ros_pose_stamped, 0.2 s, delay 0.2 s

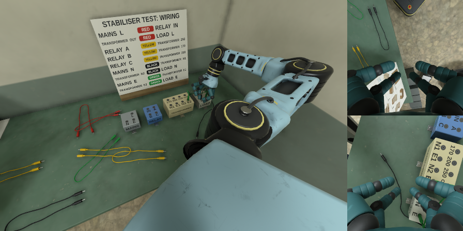R 247 -563 146, 11 40 -91, 96 -30 -1, 33, tips 19 -24 109, 19 24 109, -19 17 131, -19 -17 131. L 460 331 331, 0 0 -100, -67 74 0, 32, tips 19 24 109, 19 -24 109, -19 -17 131, -19 16 131. Base. Head -57 50. Camera 93 -65 618, 34 -54 -77, -84 -54 0
right_pose: {position: {x: 0.2466, y: -0.5629, z: 0.1456}, orientation: {x: -0.788, y: -0.579, z: -0.167, w: 0.128}}
right_gripper: {position: 0.0325}
right_thumb: {thumb_x: 0.0186, thumb_y: -0.0243, thumb_z: 0.1089}
right_index: {index_x: 0.0186, index_y: 0.0244, index_z: 0.1093}
right_middle: {middle_x: -0.0186, middle_y: 0.0169, middle_z: 0.1309}
right_ring: {ring_x: -0.0186, ring_y: -0.0166, ring_z: 0.1312}
left_pose: {position: {x: 0.4595, y: 0.3308, z: 0.3313}, orientation: {x: 0.361, y: -0.933, z: -0.001, w: 0.002}}
left_gripper: {position: 0.0318}
left_thumb: {thumb_x: 0.0186, thumb_y: 0.0238, thumb_z: 0.1094}
left_index: {index_x: 0.0186, index_y: -0.0241, index_z: 0.1091}
left_middle: {middle_x: -0.0186, middle_y: -0.0165, middle_z: 0.1307}
left_ring: {ring_x: -0.0186, ring_y: 0.0163, ring_z: 0.1306}
base: {forward: 0.0000, left: 0.0000, turn_left: 0.000}
head: {pan: -0.999, tilt: 0.879}

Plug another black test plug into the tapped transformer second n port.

right_pose: {position: {x: 0.2161, y: -0.4944, z: 0.1509}, orientation: {x: -0.696, y: -0.494, z: -0.426, w: 0.301}}
right_index: {index_x: 0.0186, index_y: 0.0245, index_z: 0.1094}
right_middle: {middle_x: -0.0186, middle_y: 0.0170, middle_z: 0.1312}
right_ring: {ring_x: -0.0186, ring_y: -0.0163, ring_z: 0.1308}
left_pose: {position: {x: 0.4595, y: 0.3305, z: 0.3312}, orientation: {x: 0.361, y: -0.933, z: 0.000, w: 0.002}}
left_gripper: {position: 0.0319}
left_thumb: {thumb_x: 0.0186, thumb_y: 0.0240, thumb_z: 0.1095}
left_index: {index_x: 0.0186, index_y: -0.0244, index_z: 0.1093}
left_ring: {ring_x: -0.0186, ring_y: 0.0162, ring_z: 0.1306}
base: {forward: 0.0000, left: 0.0001, turn_left: 0.000}
